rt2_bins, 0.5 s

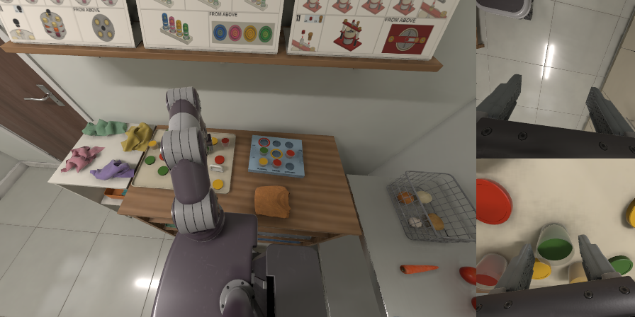R 176 -632 47, 5 -20 -98, 97 25 0, 64. L 322 431 192, 0 0 -100, 0 100 0, 94. Base. Head -86 57. Camera -54 -72 840, 4 -54 -84, -100 -7 0

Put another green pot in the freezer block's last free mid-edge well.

0 128 128 128 128 128 128 140 128 128 128 128 128 128 0 128 128 128 128 128
